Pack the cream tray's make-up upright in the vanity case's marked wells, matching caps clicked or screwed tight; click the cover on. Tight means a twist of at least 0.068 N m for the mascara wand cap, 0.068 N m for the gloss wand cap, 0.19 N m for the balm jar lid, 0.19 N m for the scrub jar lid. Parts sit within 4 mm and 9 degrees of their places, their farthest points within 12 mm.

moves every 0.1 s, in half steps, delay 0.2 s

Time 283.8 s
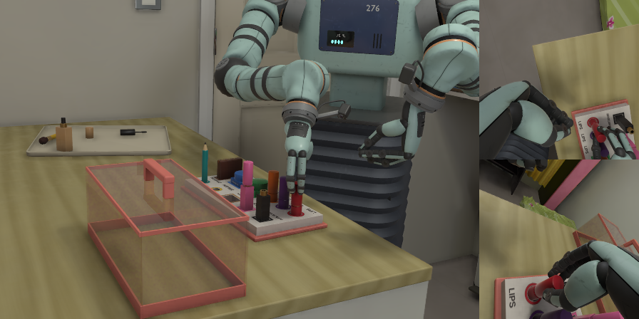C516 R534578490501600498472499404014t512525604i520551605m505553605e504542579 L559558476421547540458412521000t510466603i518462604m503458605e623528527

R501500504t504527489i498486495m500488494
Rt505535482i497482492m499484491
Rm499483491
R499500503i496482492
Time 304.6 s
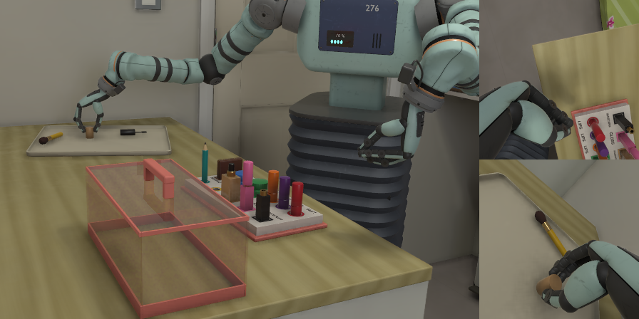C516 R404590639500600500400500497017t513525604i520554605m505554604e487551686 L559558476421547540458412521000t510466603i518462604m503458605e623527527

R508450493500498500500m500497499
R526442468500492500500t501506499
R548448441500484500500
R560462423500480500500
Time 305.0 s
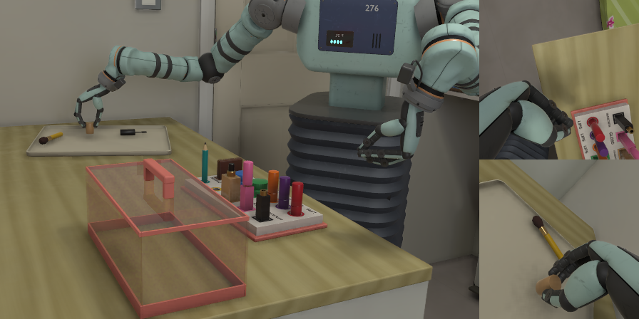C516 R406583637500600500400500496016t512524604i520553605m505553605e485549687 L559558476421547540458412521000t510466603i518462604m503458605e623527527

R564476417500480500500
R565480414499478498500
R565482414499478498500
R566482416499478498500
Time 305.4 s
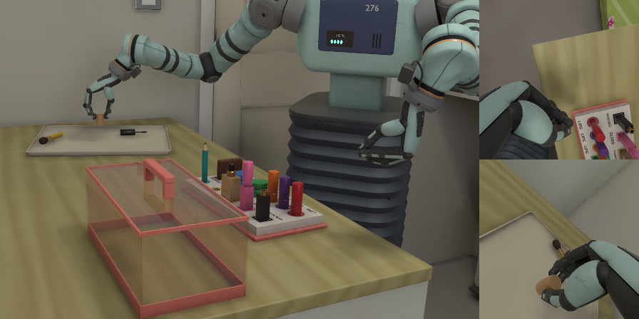C516 R418576621499600500402499481016t513524604i520553605m505553605e484550684 L559558476421547540458412521000t510466603i518462604m503458605e623527527

R566480416497478499500
R565480414498478501500
R565480414500478500500
R565480414499478498500
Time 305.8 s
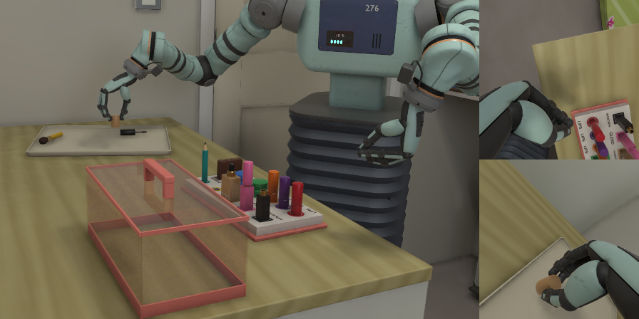C516 R433573602499600500406499465016t513524604i520553605m505553605e480552676 L559558476421547540458412521000t510466603i518462604m503458605e623527527

R565480414499478498500
R566480416499478498500
R564482417497478499500
R566482416497478499500 Li501498500
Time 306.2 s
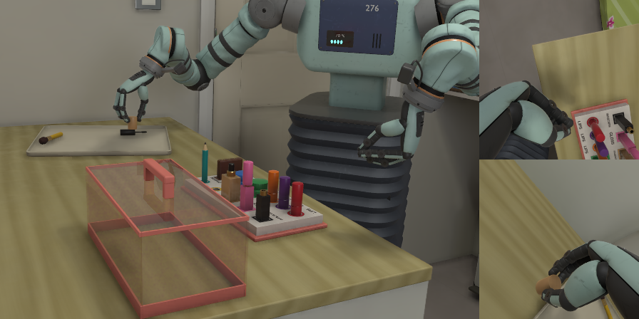C516 R447569583500600500413500450016t513524604i520553605m505553605e474554662 L559558476421547540458412521000t510466603i518462604m503458605e623527527

R566480416500480500500
R566480416500480500500
R566480416499478498500
R564480417497478499500 Li500498500
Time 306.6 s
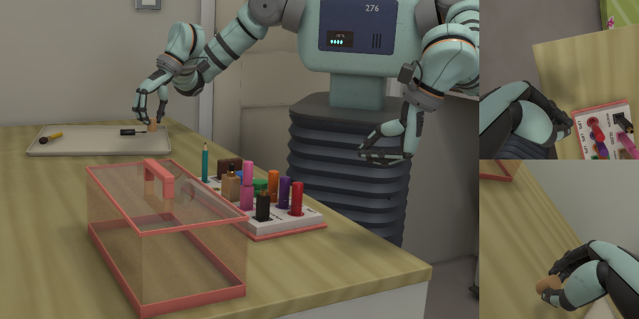C516 R461566564499600500422500437016t513524604i520553605m505553605e472555643 L559558476421547540458412521000t510466603i519462604m503458605e623527527

R564480417497478499500
R564480417497478499500
R564480417499478498500
R566480416500478500500
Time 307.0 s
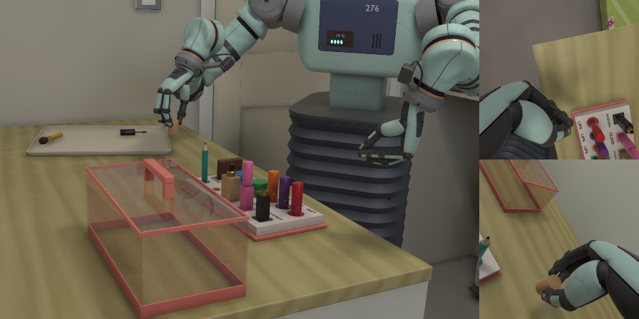C516 R476562546500600500434500425016t513524604i520553605m505553605e474555624 L559558476421547540458412521000t510466603i518462604m503458605e623527527

R566482416498478501500
R564482417497478499500
R565482419497478499500
R562492422497480499500
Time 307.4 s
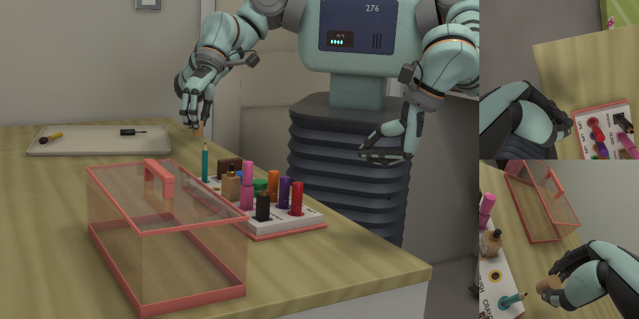C516 R490559527499600500447500415016t513524604i520553605m505553605e480551605 L559558476421547540458412521000t510466603i518462604m503458605e623527527

R556506429499482498500
R537526451497488499500
R517540478497494499500
R505528496
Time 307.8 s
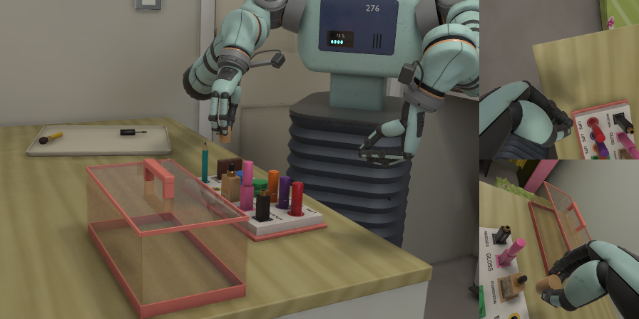C516 R503559510500600500460500408016t513524604i520553605m505553605e486547594 L559558476421547540458412521000t510466603i518462604m503458605e623527527

hold
hold
hold
hold
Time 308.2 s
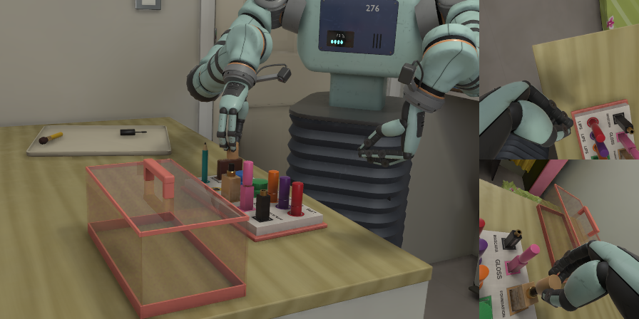C516 R504564508500600500461500408016t513524604i520553605m505553605e487548595 L559558476421547540458412521000t510466603i518462604m503458605e623528527

hold
hold
R500498504
hold
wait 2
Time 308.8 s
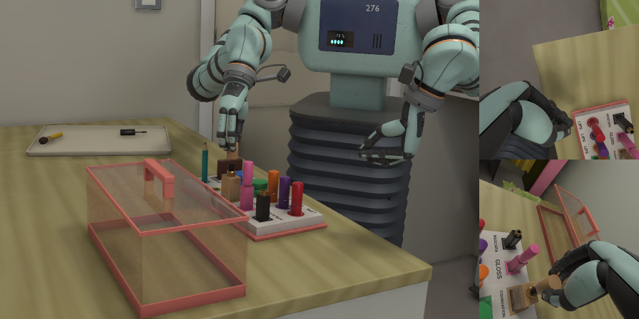C516 R504565509500600499461500408016t513524604i520553605m505553605e487548595 L559558476421547540458412521000t510466603i518462604m503458605e623528527

R500502500505500502500
R501506497510500505500
R501510497
R502514499t502507498i500498500m500496498
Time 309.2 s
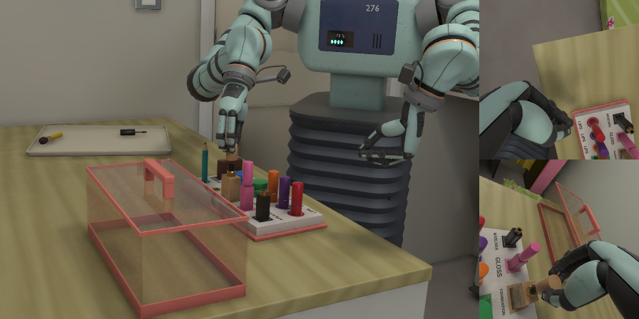C516 R504566508499600503461503408016t513524604i520553605m505553605e488548593 L559558476421547540458412521000t510466603i518462604m503458605e623528527

R501522504
R500528504
R499522503
R501512502
